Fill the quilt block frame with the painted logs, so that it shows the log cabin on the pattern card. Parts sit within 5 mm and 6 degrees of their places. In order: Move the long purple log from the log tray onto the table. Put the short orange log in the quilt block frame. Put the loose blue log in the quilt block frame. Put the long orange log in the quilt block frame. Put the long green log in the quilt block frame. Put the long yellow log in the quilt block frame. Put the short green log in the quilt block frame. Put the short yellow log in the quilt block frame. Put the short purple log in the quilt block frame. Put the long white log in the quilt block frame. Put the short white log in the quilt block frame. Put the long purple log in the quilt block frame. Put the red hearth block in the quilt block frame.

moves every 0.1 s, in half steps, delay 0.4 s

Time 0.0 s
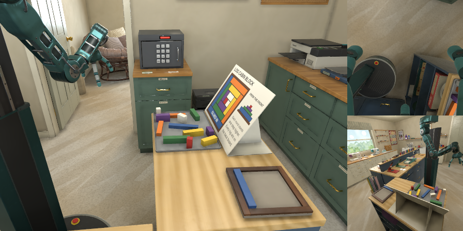C527 R401594546506597524597500477148t500416653i573542653m427542653e395565472

hold
R503492494505498497500t500506500i495497500m505497500
R507482487511494494500t500512500i490494500m510494500
R512480472523490484500t500511500i490494500m510494500
R519484457538486473500t500509500i491495500m509495500
R529492436540478463500t500506500i491495500m509495500
R541496416534472452500t500505500i491495500m509495500
R544502409521472443500t500505500i491495500m509495500
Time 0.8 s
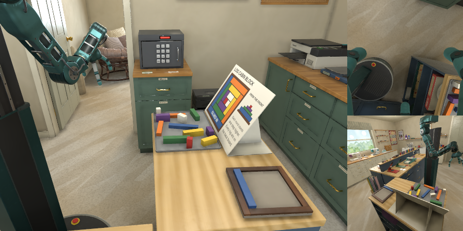C527 R403591544508595530598498480134t500425653i565538653m435538653e394566470

R547508405508474438500t500507500i491495500m509495500
R549514408498476438500t500508500i490495500m509495500
R550520410493478442500t500508500i490494500m510494500
R551526408485478442500t500508500i490494500m510494500
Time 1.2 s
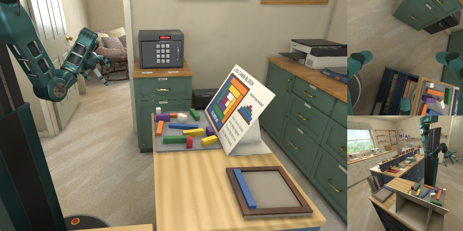C527 R410589530527577558596471494113t500433653i555532653m445532653e388575449

R552530402477478442500t500508500i490494500m510494500
R551534408468480455500t500508500i490494500m510494500
R547540417461480470500t500508500i489494500m511494500
R538542440464486485500t500511500i495497500m505497500
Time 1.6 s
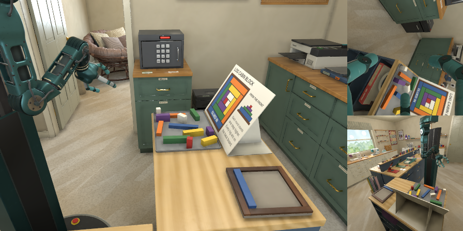C527 R422592510547561564573433510090t500442653i544525653m456525653e378578428

R525540464474492495500t500512500i495497500m505497500
R513528484484496499500t500513500
R505512495t500503499i493496498m507496498
R500502498t500511497i484491494m517490494
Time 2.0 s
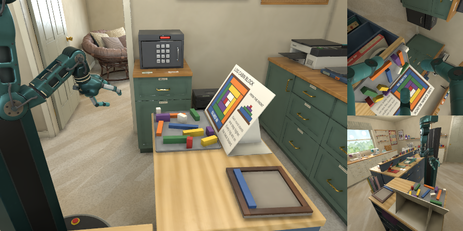C527 R432599491554560560547420538065t500452653i532518653m468518653e369576418

Rt500503499i498499499m502499499
Rt500503500i505503501m496503501
Ri509505503m491505503 B500500505
Rt500499501 B501500517
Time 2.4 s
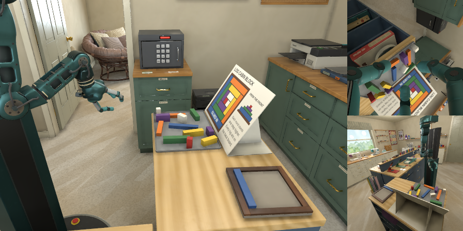C527 R435604487553565555545424547049t500464652i526515652m473515652e369577419

B502500534
R500500502 B504500549
B504500560
B504500566
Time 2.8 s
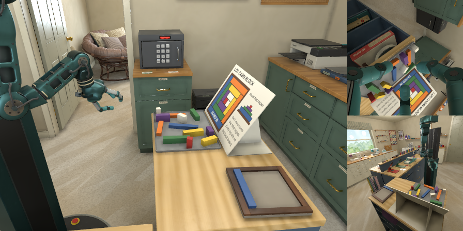C527 R434604488552565556544424547047t500468652i527516652m473516652e369577419

B505500568
B505500566
B504500558
B503500547
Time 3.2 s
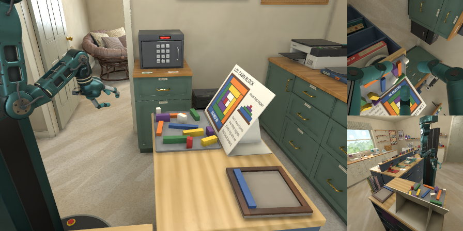C527 R426604499543565563537424553049t500467652i528516652m472516652e373577420

B502500533
B501500516
R501500498 B505500499
B516500484
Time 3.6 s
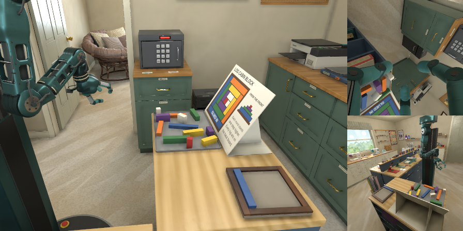C527 R415604510530565570526424559049t500467652i528516652m472516652e377577423

B531499472
B544499462
B552498456
B557498451
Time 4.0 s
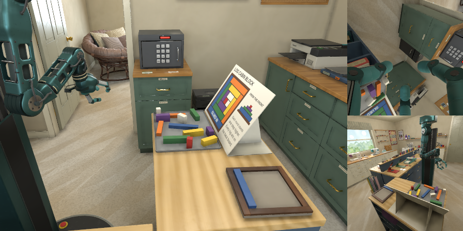C527 R414604512528565571524424560049t500467652i528516652m472516652e379577424

R504500497 B558497450
B556498452
B548498460
B538499468
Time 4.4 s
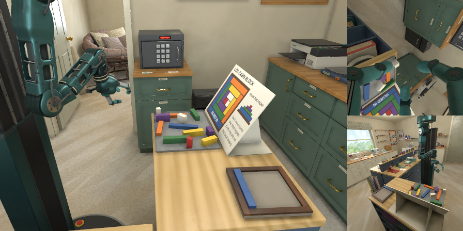C527 R443604506536565567531424557049t500467652i528516652m472516652e395577423

B524499479
B510500492
hold
R488498505
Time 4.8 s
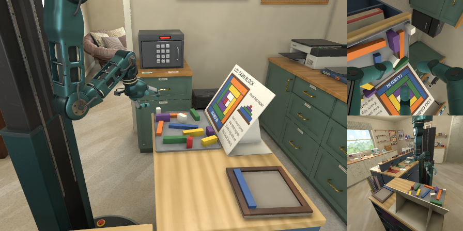C527 R475604494545565562539424552049t500467652i528516652m472516652e417577419

R493498502
hold
hold
hold
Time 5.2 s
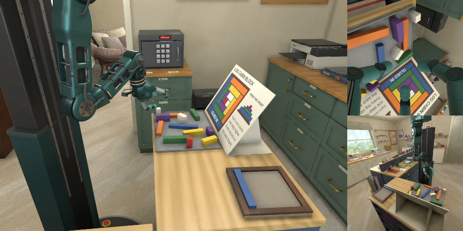C527 R481604492546565561540424551049t500467652i528516652m472516652e423577417

hold
hold
R499492504508508507500
R503488509516520516500
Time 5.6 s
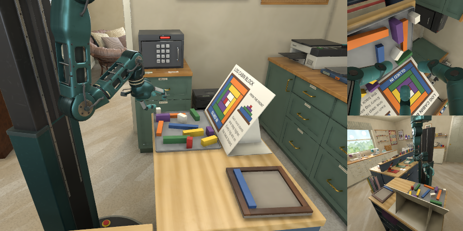C527 R481604492546565561540424551049t500467652i528516652m472516652e423577417

R508494515521534532500
R508506521523544547500
R509514526519552558500
R508518530516558564500
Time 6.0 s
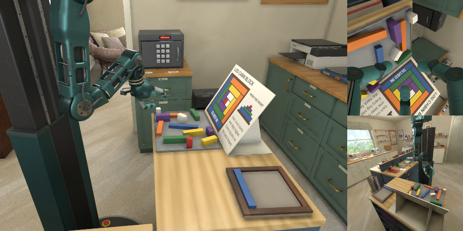C527 R480603493547564561545423546049t500467652i528516652m472516652e423577418

R508522530511564564500
R508524528506568563500
R509526526500570561500
R509528526494570559500
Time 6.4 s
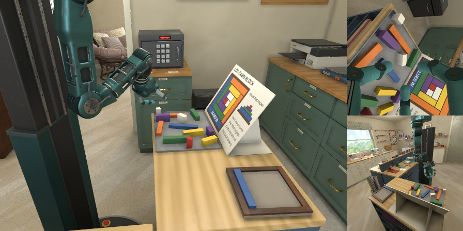C527 R482605498543572555581442513049t500467652i528516652m472516652e427577424

R510530528490574553500
R510532528485576548500
R508534528485580541500
R508538528485582535500
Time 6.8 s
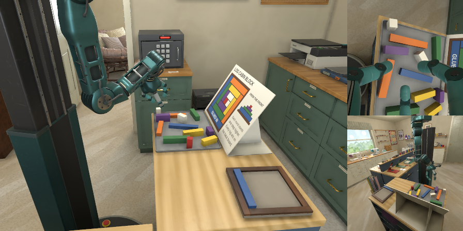C527 R483611504529588537592484465049t500467652i528516652m472516652e435578432

R507540525485576527500
R506542523485570521500
R505540516488552513500
R503534509492532506500
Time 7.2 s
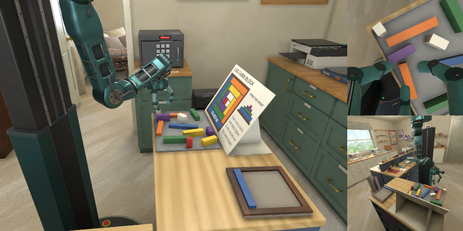C527 R485618509511598514558505419049t500467652i528516652m472516652e443576440

R501518503497514501500
R498506499500504500500
R499500497
hold
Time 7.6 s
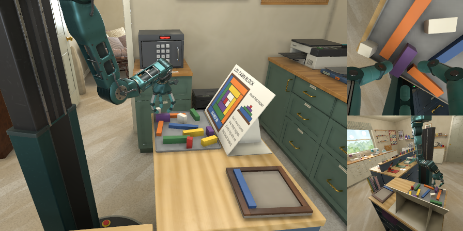C527 R486627514500600501515501401049t500467652i528516652m472516652e446575445

R501502498
R503510499
R504518499t500503500i498499500m502499500
R504520499t500505500i496498500m504497500
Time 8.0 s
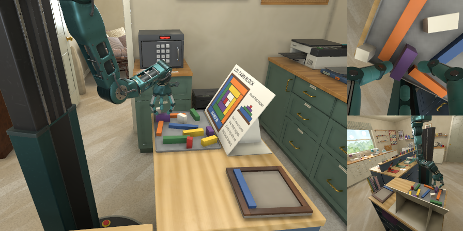C527 R486629514500600500511500401049t500467652i528516652m472516652e446575445

R503520499t500505500
R500516500t500505500i496498500m504497500
R500510500t500505500i496498500m504497500
Rt500505500i496498500m504497500
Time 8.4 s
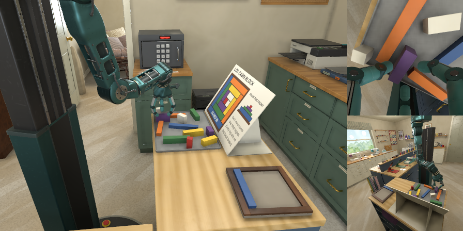C527 R486631513500600500512500401047t500469652i528516652m473516652e446575445

Rt500502500i496498500m504497500
R500500500t500499500i495497500m501500500
hold
Ri495497500
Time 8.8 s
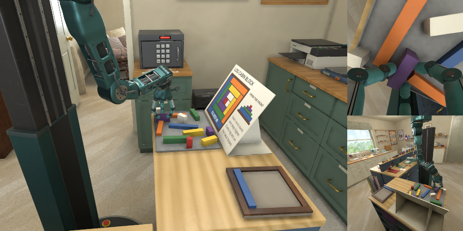C527 R487634513500600500512500401035t500475653i523513652m478513653e446575445

Rt500502499i498499499m502499499
Rt500506498i496497498m506497498
hold
hold
R500480500m502498499
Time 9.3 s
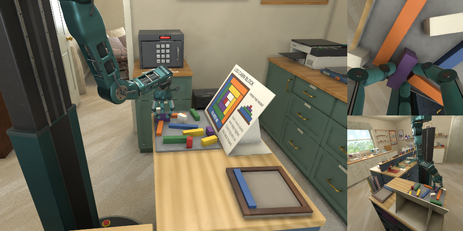C527 R487634513500600500512500401032t500473653i519511653m479512653e446575445

R500460500
R500446500
R500440500
R501438498
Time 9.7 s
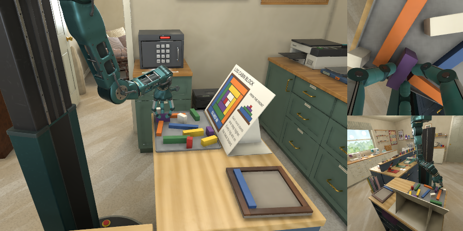C527 R487634513500600500512500401029t500474653i518510652m482511652e446575445

R503438490498502499500i498497498m502498499
R516446463500514500500i498497498m501498499
R531460428500528500500i498497498m501498499
R540476399499538502500i499497499m501498499
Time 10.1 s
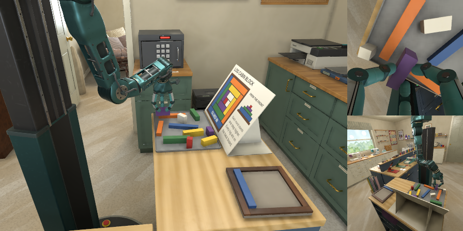C527 R487624513500600501512500401029t500474653i518510652m482511652e446575446

R546488385499542502500i499497499m501498499
R548500381498544499500i499497499m501498499
R548506379498546499500i499497499m501498499
R548510381498546499500i499497500m501497500
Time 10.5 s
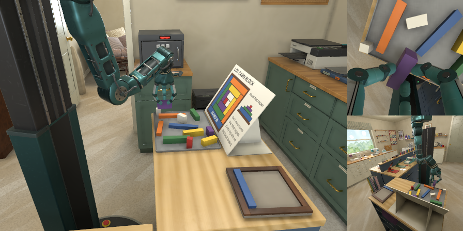C527 R490612505501600501501501400029t500474653i518510652m481511652e445575443

R550516381498546499500i499497500m501497500
R550520381498546499500i499497499m501497499
R548524381498544499500i499497499m501497499
R547532383498544499500i499497499m501497499
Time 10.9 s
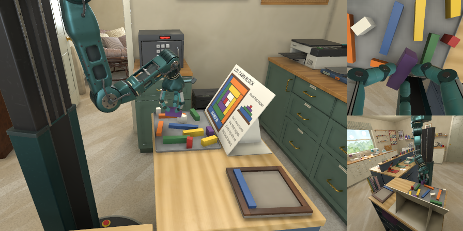C527 R500611480500600501468501405029t500474653i518510652m481511652e440577433

R547538389498542499500i499497499m501497499
R540544404498536499500i499497499m500497499
R531548426496528499500i499497499m500497499
R519550458497516497500i499497499m500497499
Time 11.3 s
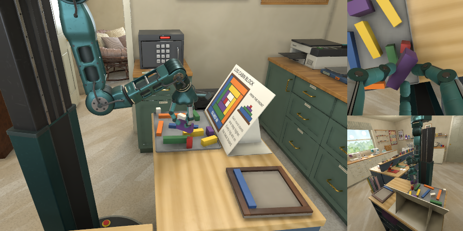C527 R511615454500600501438501421029t500474653i518510652m481511652e438577430

R507548483499506497500i499497499m501497499
R501544496i499497499m501497500
R500536500i499497499m500497500
R499522502i499497499m500497500
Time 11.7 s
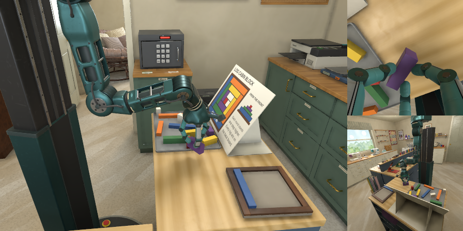C527 R520624433500600501419500441029t500474653i518510652m481511652e441577428

R500510500t500504499i499498500m500498500
R500504500t500501500i500499500m500499500
R500502500t500499500i501500500m499500500
Rt500499500i501501500m499501500
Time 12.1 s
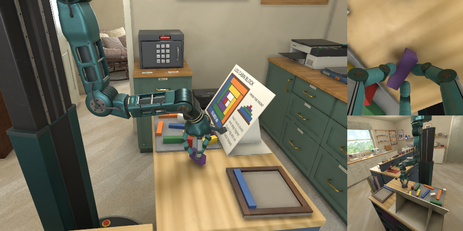C527 R521633431500600501418501443029t500474653i518510652m481511652e440577428

Rt500498500i502501500m498501500
Rt500498500i503502500m497502500
Rt500495500i507504500m494504500
Rt500495499i508504500m493504500
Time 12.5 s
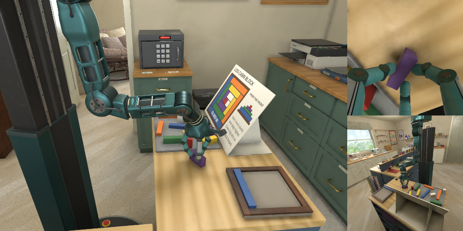C527 R521635431501600500418501443030t500473653i518511652m481511652e440577428

Rt500497499
Ri504502500
Rm498501500
hold
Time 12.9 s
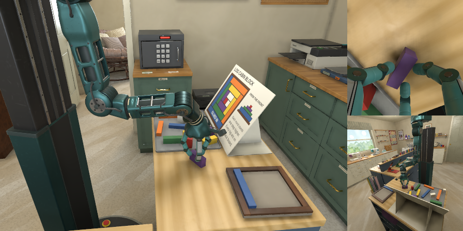C527 R521635431501600500418501443037t500470653i522512652m478513652e440577428

hold
hold
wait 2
R500482500
R496464505500496500500
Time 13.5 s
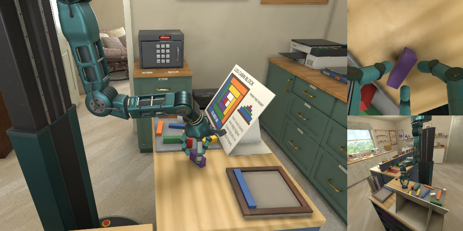C527 R521635431501600500418501443049t500467652i528516652m472516652e440577428

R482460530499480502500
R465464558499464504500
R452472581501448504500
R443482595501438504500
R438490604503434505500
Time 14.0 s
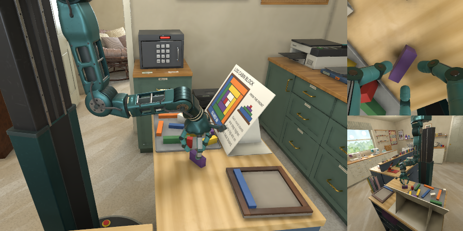C527 R520630432501600500419501441049t500467652i528516652m472516652e440577428

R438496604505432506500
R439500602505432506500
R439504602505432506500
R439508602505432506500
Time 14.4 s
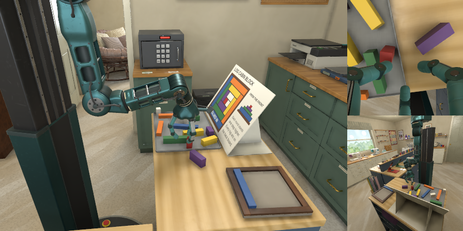C527 R509625450498600499449498414049t500467652i528516652m472516652e436578429

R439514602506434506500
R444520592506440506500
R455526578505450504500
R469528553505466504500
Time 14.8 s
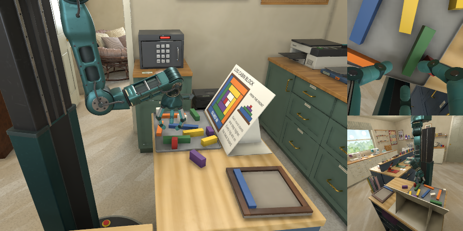C527 R495625473495600499499499400049t500467652i528516652m472516652e436578430

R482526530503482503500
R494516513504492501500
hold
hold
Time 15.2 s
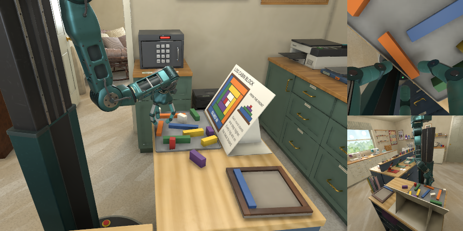C527 R483630491493600499539502408049t500467652i528516652m472516652e441577435

R500500500
R500502500
R500512500
R499522497t500502500i498499500m502499500
